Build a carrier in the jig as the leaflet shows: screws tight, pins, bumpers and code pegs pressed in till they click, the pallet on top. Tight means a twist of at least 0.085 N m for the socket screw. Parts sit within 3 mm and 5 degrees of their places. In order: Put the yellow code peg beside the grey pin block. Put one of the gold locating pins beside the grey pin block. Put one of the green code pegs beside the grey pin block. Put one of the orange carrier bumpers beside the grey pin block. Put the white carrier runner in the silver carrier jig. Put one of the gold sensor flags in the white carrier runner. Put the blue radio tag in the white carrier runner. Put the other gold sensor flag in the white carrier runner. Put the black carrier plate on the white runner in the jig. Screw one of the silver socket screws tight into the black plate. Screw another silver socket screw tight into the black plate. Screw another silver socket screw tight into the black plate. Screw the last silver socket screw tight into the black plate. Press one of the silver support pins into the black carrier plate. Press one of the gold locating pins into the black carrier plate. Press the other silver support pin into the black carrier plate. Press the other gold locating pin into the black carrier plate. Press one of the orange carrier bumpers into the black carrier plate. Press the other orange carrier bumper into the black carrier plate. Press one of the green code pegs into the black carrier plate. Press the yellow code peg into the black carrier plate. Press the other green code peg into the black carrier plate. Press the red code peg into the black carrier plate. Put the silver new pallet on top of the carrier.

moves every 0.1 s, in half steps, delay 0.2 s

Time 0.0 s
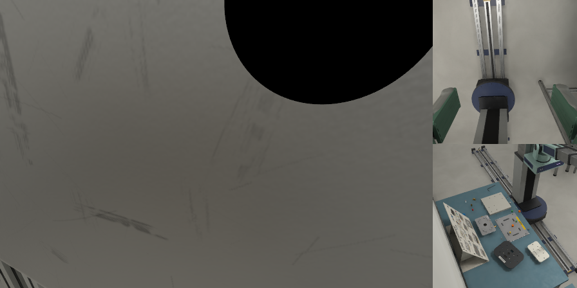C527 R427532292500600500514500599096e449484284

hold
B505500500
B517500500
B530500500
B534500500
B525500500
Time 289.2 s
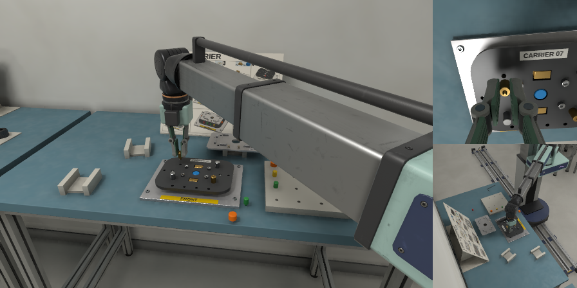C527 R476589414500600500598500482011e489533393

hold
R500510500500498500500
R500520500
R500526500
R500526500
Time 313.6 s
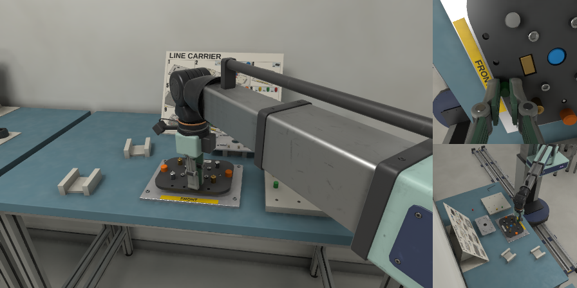C527 R489595387500600500543500590011e501538365

hold
R498504499
R500498500
R500496500
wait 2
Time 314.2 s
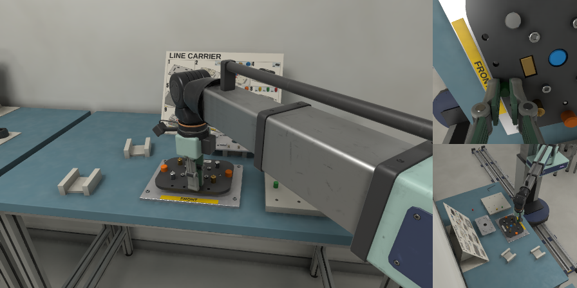C527 R489596387500600500543500590011e501539365

R498498499500498500515
R498500499500498500511
hold
hold
hold
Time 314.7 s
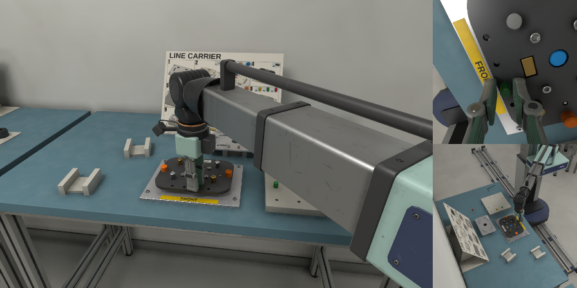C527 R488595387500600500542500591022e501539365

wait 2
R502482501
R508464501500500500504
R529450508
R554450516
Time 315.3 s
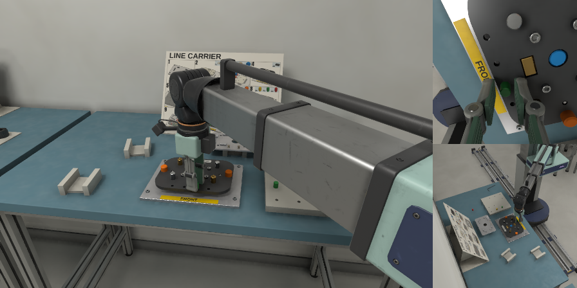C527 R488594387500600500542500591022e501538365

R586462527
R609474534
R624486536
R627494538
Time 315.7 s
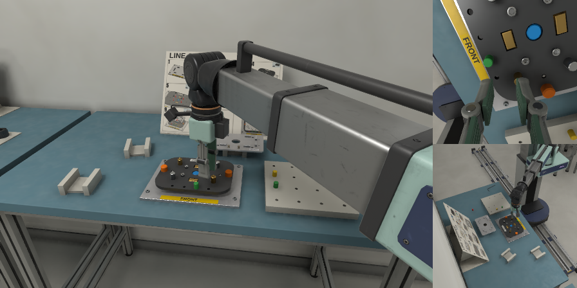C527 R498587390500600500542500591026e508532367

R629500538
R629504538
R623510538
R610518533
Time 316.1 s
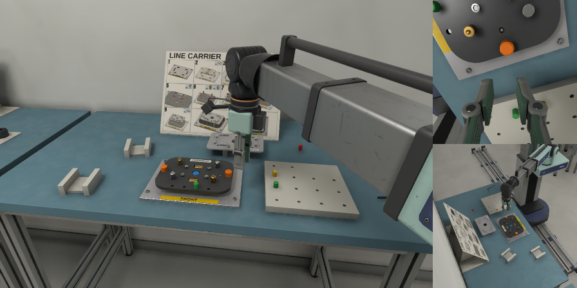C527 R519585396500600500542500591026e526530372

R583526525
R556530517
R529524508
hold
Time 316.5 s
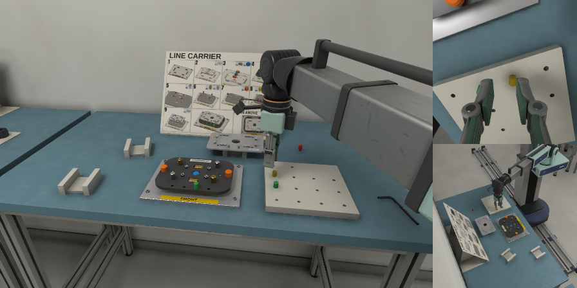C527 R537589401500600500542500591026e542532377

R504504502
hold
hold
R500514500
R502528501500502500500
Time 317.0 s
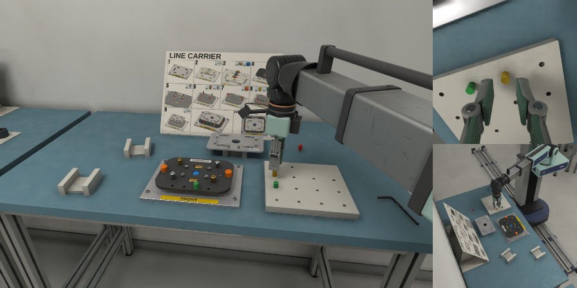C527 R539591402500600500542500591026e545535378

R502538501
R502536501
R500524500
hold
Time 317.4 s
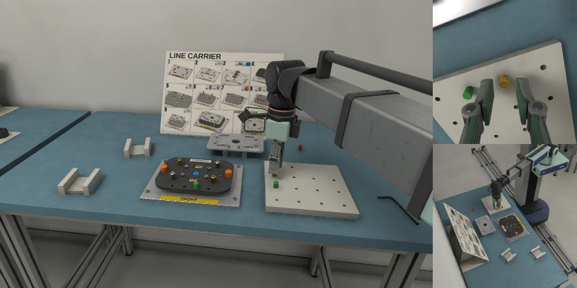C527 R539594402500600500542500591026e545538378

hold
hold
R500500500500500500474
hold
hold
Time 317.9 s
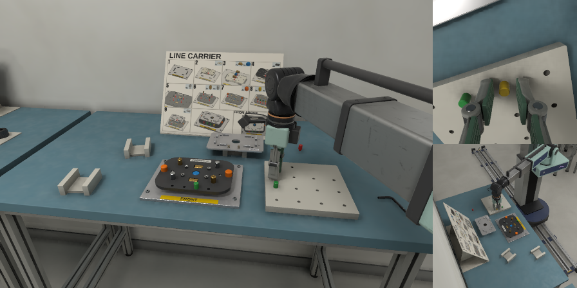C527 R539597402500600500543500590026e545540378

hold
hold
hold
hold
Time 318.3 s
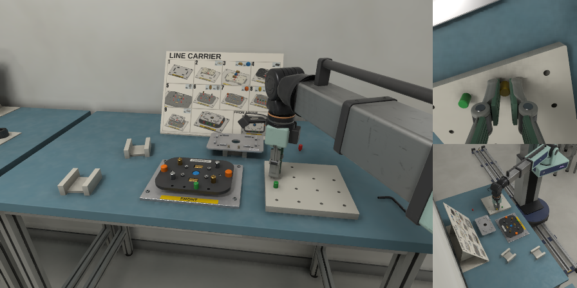C527 R539597402500600500543500590011e545540378

hold
R500484500
R496466498500498500500
R485448494500486500500
R467442486500472500500
R438448477500452500500
R412460466500438500500
